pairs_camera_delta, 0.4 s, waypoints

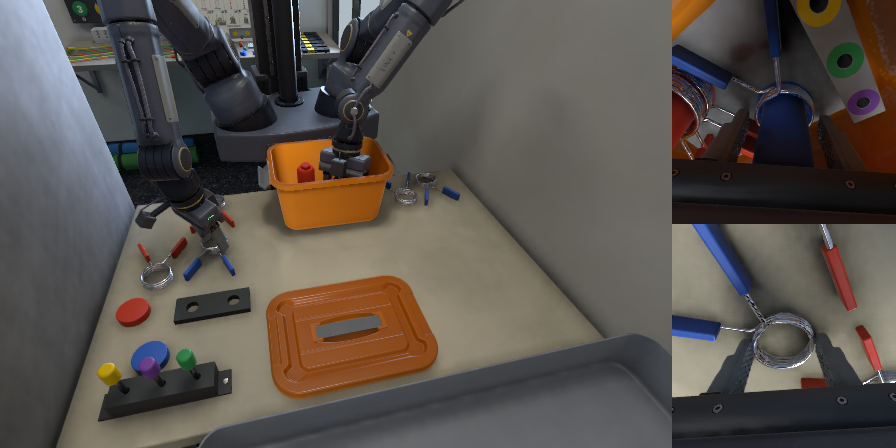R -275 33 790, 11 64 76, -80 -40 46, 59. L 11 -57 866, -10 87 48, 90 29 -33, 65. Base. Camera 557, 1 -77 -64

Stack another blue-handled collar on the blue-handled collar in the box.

R: position x=+1 y=-7 z=-5 rotation rx=+0.1 ry=-0.4 rz=-0.3 grip=-6 | L: position x=+1 y=-7 z=-5 grip=-1
